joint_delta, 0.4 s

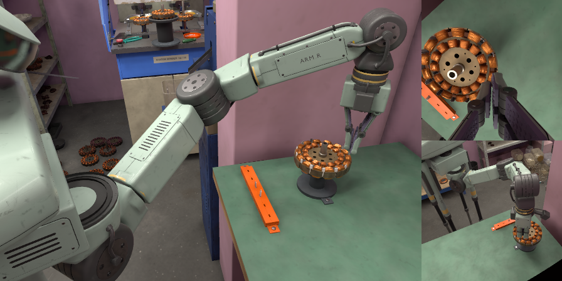R joints -29 111 75 66 -105 -112 104, 799 -65 160, -1 0 -100, 55 -83 0, 1. Torso joints 587. Camera 226 -415 557, 43 73 -54, 85 -52 -3

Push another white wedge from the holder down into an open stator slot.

R507492508493510510532499
